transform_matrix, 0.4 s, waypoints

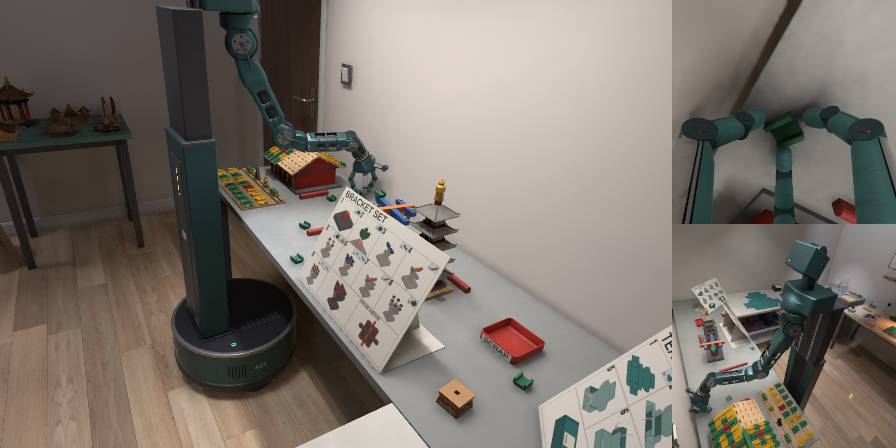R 544 -130 20, 7 2 -100, -100 -2 -7, 45, tips 0 -30 153, 27 15 152, -27 16 152. Base. Camera -503 -1500 729, 50 74 -45, 84 -53 5
matrix: 0.020 -0.998 0.068 0.544 -1.000 -0.019 0.015 -0.130 -0.014 -0.068 -0.998 0.020; gripper: 0.045; thumb: 0.000 -0.030 0.153; index: 0.027 0.015 0.152; middle: -0.027 0.016 0.152
base: 0.000 0.000 0.000

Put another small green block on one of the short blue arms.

matrix: 0.020 -0.997 0.069 0.543 -1.000 -0.019 0.015 -0.130 -0.013 -0.069 -0.998 0.017; gripper: 0.035; thumb: 0.000 -0.025 0.153; index: 0.020 0.011 0.152; middle: -0.020 0.012 0.152
